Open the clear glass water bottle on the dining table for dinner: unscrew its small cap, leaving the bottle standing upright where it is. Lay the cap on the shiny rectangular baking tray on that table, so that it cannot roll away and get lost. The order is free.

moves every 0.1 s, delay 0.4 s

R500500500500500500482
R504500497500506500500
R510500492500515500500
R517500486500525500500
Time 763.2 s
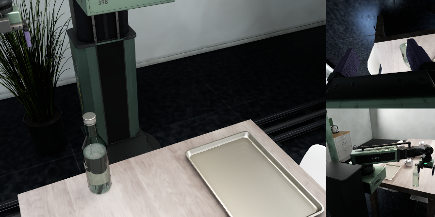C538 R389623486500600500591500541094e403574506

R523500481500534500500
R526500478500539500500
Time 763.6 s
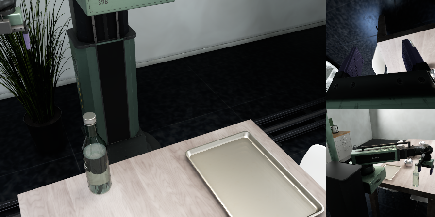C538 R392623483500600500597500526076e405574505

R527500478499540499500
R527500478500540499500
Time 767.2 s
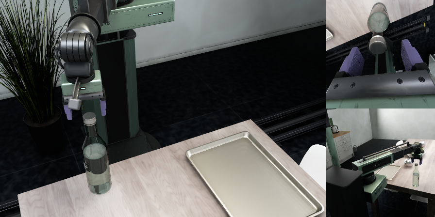C538 R452643431500600500402500480076e453594456

hold
hold
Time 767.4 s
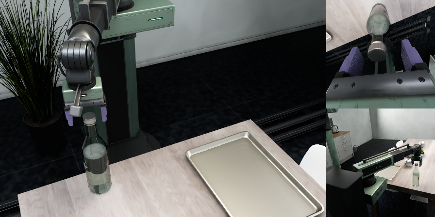C538 R452649431500600500402500480076e453599456

hold
hold
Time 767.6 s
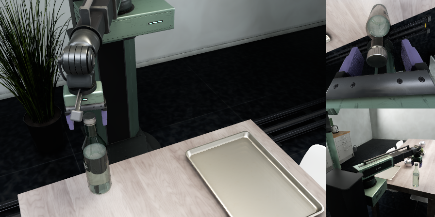C538 R452651431500600500402500480076e453602456

R500495500e500495499
R500489500e500489499
R500486500e500486499
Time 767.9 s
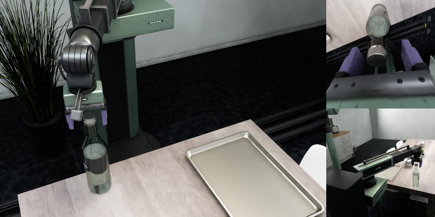C538 R452651431500600500402500480076e453602456

R500490500e500490499
hold
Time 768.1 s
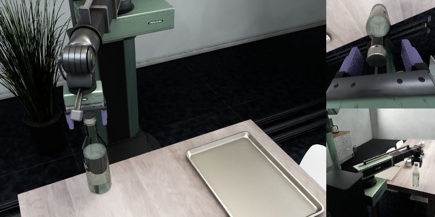C538 R452650431500600500402500480076e453602456

hold
hold
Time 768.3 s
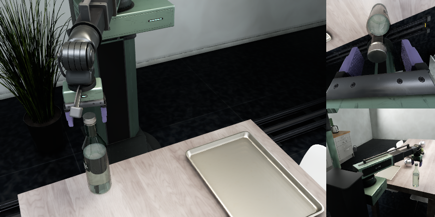C538 R452648431500600500402500480076e453600456

hold
R499500499501500500488
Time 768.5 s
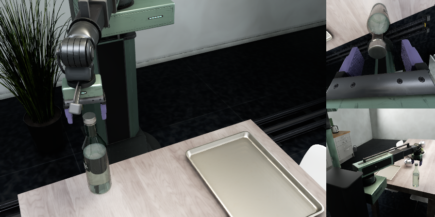C538 R452646431500600500402500480076e453597456

R498500498501500499472
R498500497
R498500497500500500500
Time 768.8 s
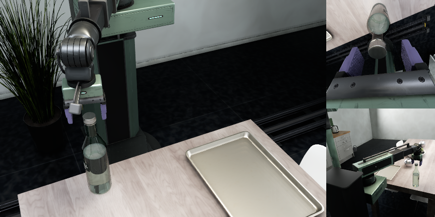C538 R452646431500600500402500480076e453597456

hold
R499500499500500500475
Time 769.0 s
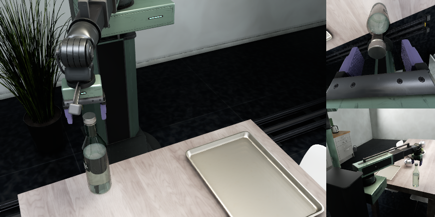C538 R452646431500600500402500480076e453597456

hold
hold
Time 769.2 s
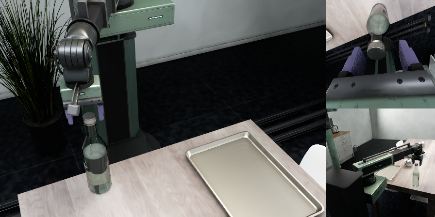C538 R451646430501600500402501480061e452597455

hold
R500500500500500500494
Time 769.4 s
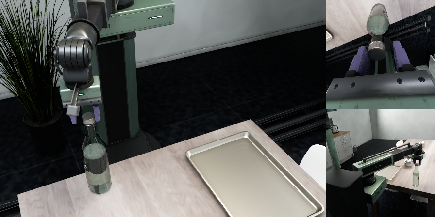C538 R451646430500600501402501480041e452597455

R500500498
hold
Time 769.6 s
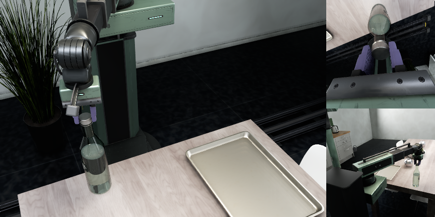C538 R451646430501600501402501480033e451597455

hold
hold
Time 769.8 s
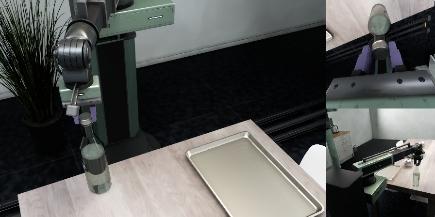C538 R451646430501600501402501480033e451597455

R500501499
R500503499
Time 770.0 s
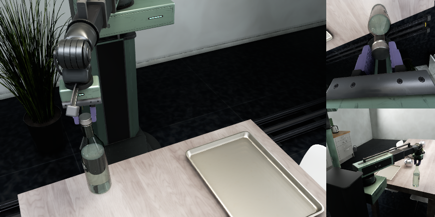C538 R451646430501600501402501480033e451597454

R500505499
hold
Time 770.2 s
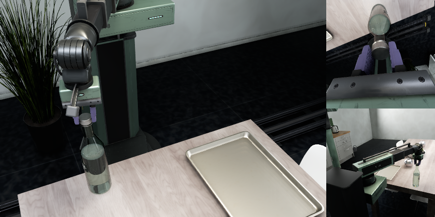C538 R451646430501600501402501480033e451597454

R499503498
hold
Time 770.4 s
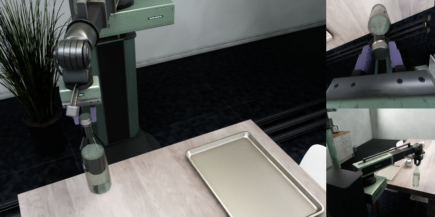C538 R451646430501600501402501480033e452597454

hold
R499502498500500501490
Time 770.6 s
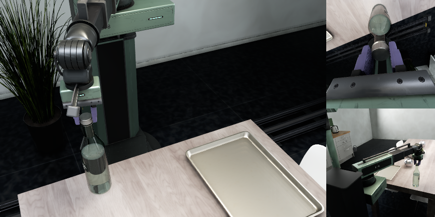C538 R451647430501600501402501480034e452598454

hold
hold
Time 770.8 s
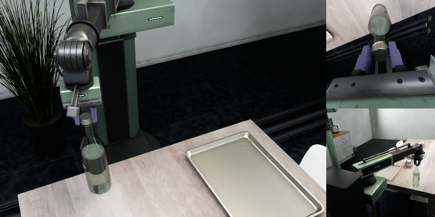C538 R451647430501600501402501480033e451598454

hold
hold
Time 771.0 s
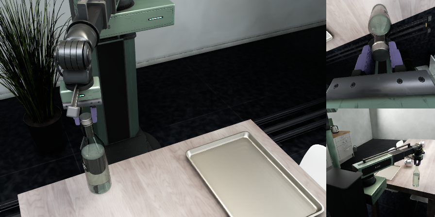C538 R451647430501600501402501480033e451598454

hold
hold
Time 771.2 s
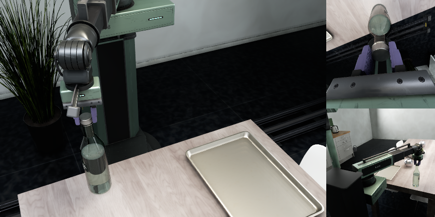C538 R451647430501600501402501480033e452598454

R503502500
R507502501500500501510
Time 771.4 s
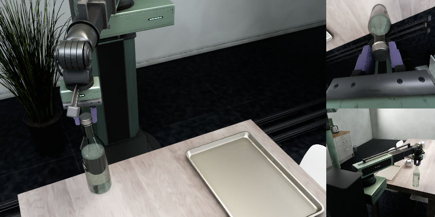C538 R451647430501600501402501480033e452598454

R505501500
R501501499
hold
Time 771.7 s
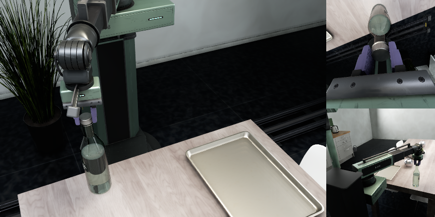C538 R451647430501600501402501480033e452598454

hold
hold
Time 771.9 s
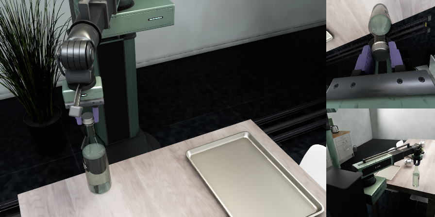C538 R453647431500600500402500480033e453598455

hold
hold
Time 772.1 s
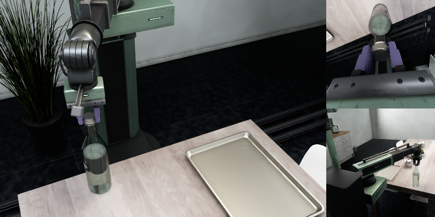C538 R453647431500600500402500480033e454598455

hold
R501501500
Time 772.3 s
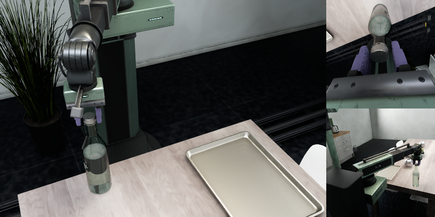C538 R453647430500600501402500480043e453598455

R501502500
R500502500
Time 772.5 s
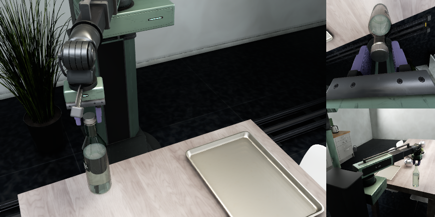C538 R453647430500600501402500480043e453598455

hold
hold
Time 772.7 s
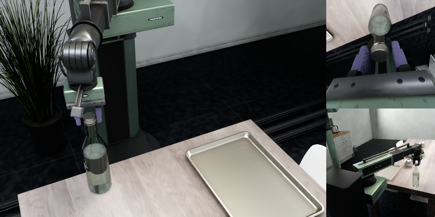C538 R453647430500600501402500480043e453598455

R500500501500500499496
R501500501499500499486
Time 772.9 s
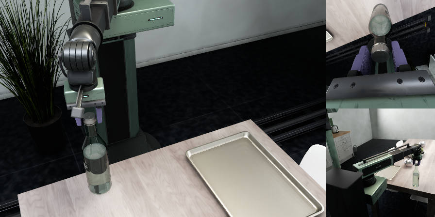C538 R453648430500600501402500480043e454599455

R500500501
hold
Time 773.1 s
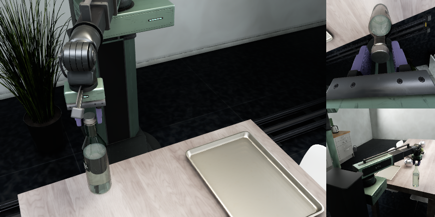C538 R453648430500600501402500480043e454599455

R500500500
hold
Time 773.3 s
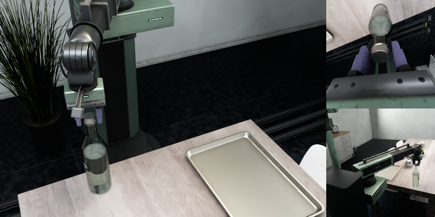C538 R453648430500600501402501480043e453599455

hold
R500500500500500500494
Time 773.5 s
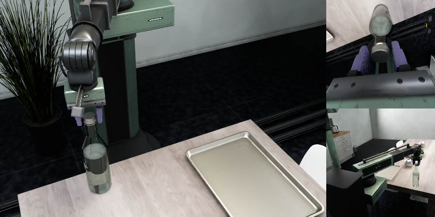C538 R453648431501600500402501480042e453599456

R500500499
R500500498
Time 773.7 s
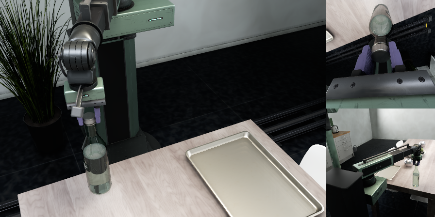C538 R453648431501600500402501480033e453599456

hold
R500500499
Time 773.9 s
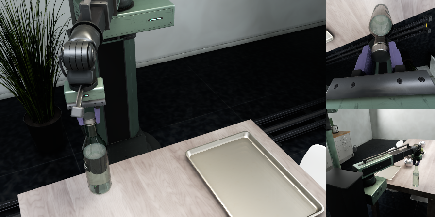C538 R453648431501600500402501480033e453599456

hold
hold
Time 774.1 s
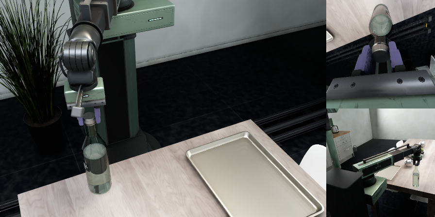C538 R453648431501600500402501480033e453599456

R500501499
R500503499
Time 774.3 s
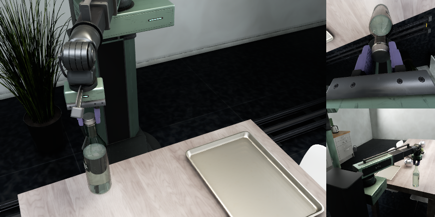C538 R453648430501600500402501480033e453599455

R500504499
R500504498
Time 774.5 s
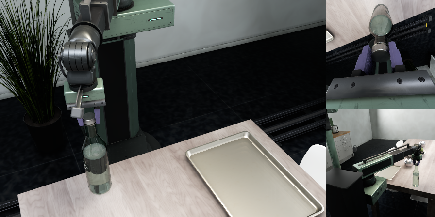C538 R453648430501600500402501480033e453599455

hold
hold
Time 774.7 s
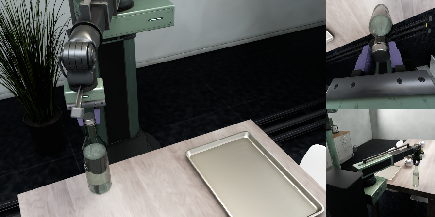C538 R453648430501600500402501480033e453599455

R500502498500500500490
hold
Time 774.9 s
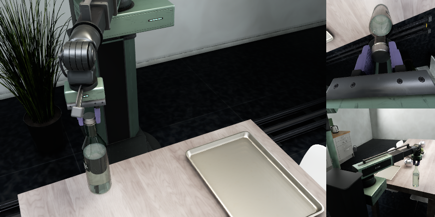C538 R453648431501600500402501480033e453600455

hold
hold
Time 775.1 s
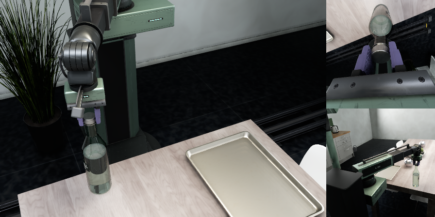C538 R453648431501600499402501480033e453600455

hold
hold
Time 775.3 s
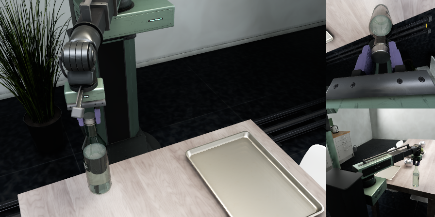C538 R453648431501600499402501480033e453600455

hold
R500502498501498500500
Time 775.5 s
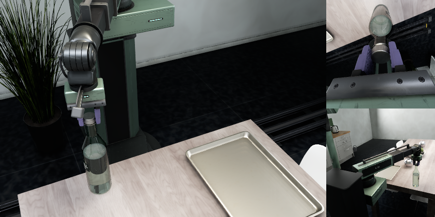C538 R453648431501600499402501480033e453600455

R500502498501490500500
R500502498500481500500
R500502498500477500500
R500502498500475500500
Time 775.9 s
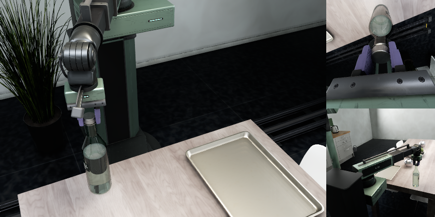C538 R453648431501600499402501480033e453600455

R500502498500475500500
R500502498500477500500
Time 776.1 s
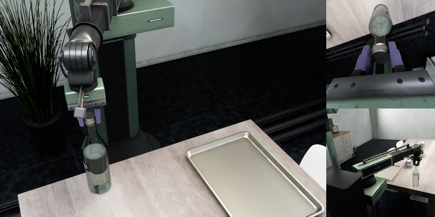C538 R453648431501600500403500475033e453600455

R500502498500486500500
hold
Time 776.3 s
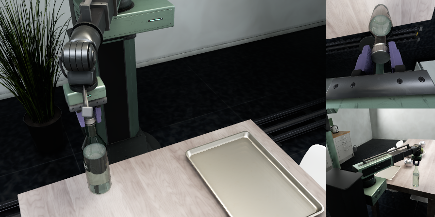C538 R453648431500600500410500455033e453600455

hold
hold
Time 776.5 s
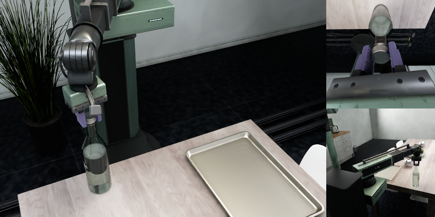C538 R453648431500600500420500440033e453600455

R501501498
hold
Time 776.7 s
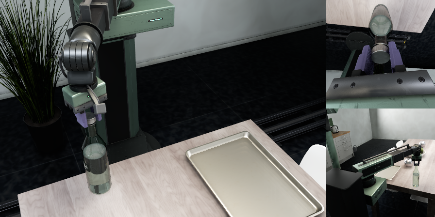C538 R453648431501600500425500434033e453600455

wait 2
R500500498500492500500
R500500498500482500500
